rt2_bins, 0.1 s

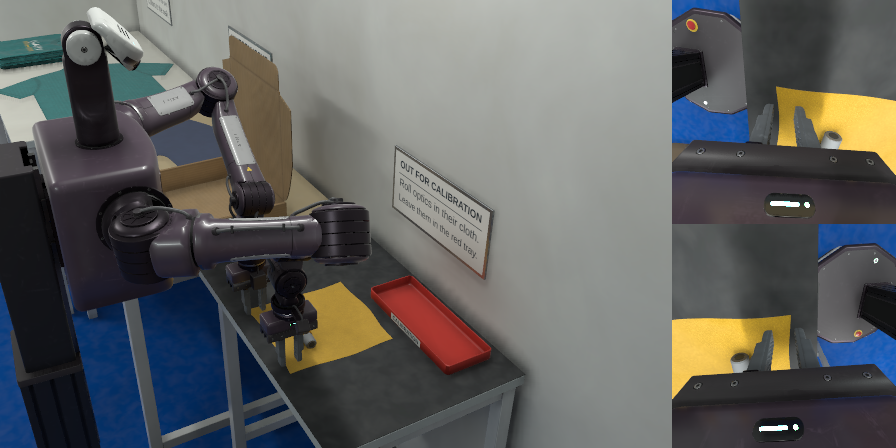R 349 -105 25, -1 0 -100, -100 -4 1, 26. L 342 93 26, 0 0 -100, 100 4 0, 25. Base. Camera -68 -1209 1049, 37 78 -51, 90 -43 0

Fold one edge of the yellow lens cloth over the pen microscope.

0 128 128 124 128 128 128 194 128 128 124 128 128 128 196 128 128 128
